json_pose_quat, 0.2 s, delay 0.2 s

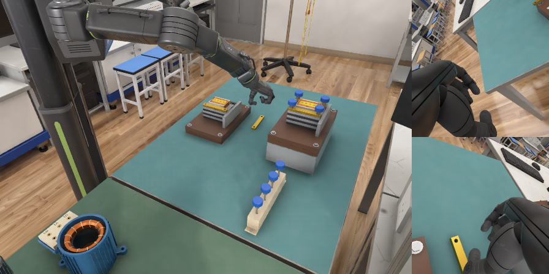R 639 -141 68, -1 7 -100, 100 2 -1, 17, tips 14 18 91, 14 59 91, 5 36 62, -8 34 56, -18 33 50. L 453 289 182, 0 0 -100, -93 38 0, 16, tips 14 -20 90, 14 -59 92, 5 -36 62, -8 -34 55, -18 -33 50. Base. Camera 354 -1074 617, 7 81 -58, 99 -11 -3
{"right": {"position": [0.639, -0.141, 0.068], "rotation": [0.028, -0.698, -0.715, -0.020], "gripper": 0.017, "thumb": [0.014, 0.018, 0.091], "index": [0.014, 0.059, 0.091], "middle": [0.005, 0.036, 0.062], "ring": [-0.008, 0.034, 0.056], "little": [-0.018, 0.033, 0.050]}, "left": {"position": [0.453, 0.289, 0.182], "rotation": [0.001, -0.558, 0.830, -0.002], "gripper": 0.016, "thumb": [0.014, -0.020, 0.090], "index": [0.014, -0.059, 0.092], "middle": [0.005, -0.036, 0.062], "ring": [-0.008, -0.034, 0.055], "little": [-0.018, -0.033, 0.050]}, "base": [0.000, 0.000, 0.000]}

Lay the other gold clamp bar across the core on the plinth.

{"right": {"position": [0.650, -0.134, 0.061], "rotation": [0.006, -0.830, -0.558, -0.011], "gripper": 0.016, "thumb": [0.014, 0.020, 0.090], "index": [0.014, 0.059, 0.092], "middle": [0.005, 0.037, 0.063], "ring": [-0.008, 0.033, 0.056]}, "left": {"position": [0.453, 0.290, 0.181], "gripper": 0.015, "thumb": [0.014, -0.019, 0.090], "middle": [0.006, -0.036, 0.062], "little": [-0.018, -0.033, 0.049]}}
